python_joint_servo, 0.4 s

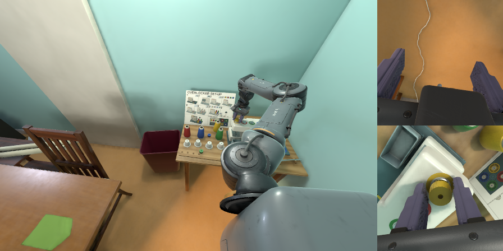R joints 76 135 -102 66 -74 18 156, -137 -788 201, 0 0 -100, 74 -68 0, 36. L joints 15 -9 -29 82 -1 -99 32, 463 -7 9, 0 0 -100, 0 -100 0, 94. Torso joints 411. Base. Head -86 44. Camera 166 -82 799, 5 -72 -69, -100 -7 0
right.servo_j([1.321, 2.351, -1.778, 1.159, -1.286, 0.314, 2.719])
right.gripper.move(0.036)
left.servo_j([0.264, -0.157, -0.513, 1.428, -0.021, -1.734, 0.555])
left.gripper.move(0.094)
torso.move(0.411)
base.move(0.000, 0.000, 0.000)
head.move(-1.501, 0.765)

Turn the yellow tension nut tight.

right.servo_j([1.166, 2.340, -1.852, 1.224, -1.110, 0.449, 1.966])
